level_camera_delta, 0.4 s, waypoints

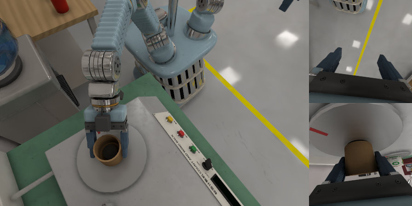R -118 504 111, 0 70 -72, 100 1 1, 72. L 552 498 709, 0 100 0, 75 0 66, 94. Camera 1390, 0 89 45, 100 0 0

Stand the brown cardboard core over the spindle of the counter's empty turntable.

R501506497500500500495 L500500500
